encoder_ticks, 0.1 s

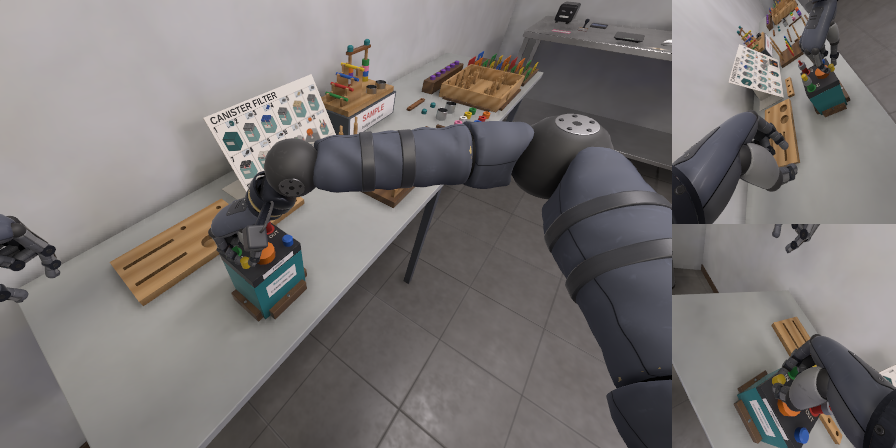R joints 95 15 -96 100 85 -48 13, 457 120 212, 0 0 -100, 27 96 0, 2, tips 15 35 124, 16 59 125, 7 44 64, -10 41 57, -22 41 52. L joints 109 101 -90 126 102 -69 -5, 384 370 293, 0 -1 -100, -85 53 -1, 13, tips 15 -28 124, 15 -67 126, 7 -44 74, -10 -40 66, -22 -39 60. Torso joints 769. Base. Head -6 46. Camera 130 -8 622, 69 -7 -72, -10 -99 0
3125,2218,958,3183,3020,1499,2201,2,15,35,124,16,59,125,7,44,64,-10,41,57,-22,41,52,3286,3198,1019,3485,3204,1258,1988,13,15,-28,124,15,-67,126,7,-44,74,-10,-40,66,-22,-39,60,769,0,0,2048,1983,2569

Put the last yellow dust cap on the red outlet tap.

3128,2214,988,3084,3106,1469,2079,0,17,45,121,18,50,122,7,44,63,-11,42,56,-22,42,51,3284,3200,1016,3487,3202,1262,1986,13,14,-27,124,15,-67,126,6,-44,74,-10,-40,65,-21,-39,59,772,0,0,2048,1981,2569
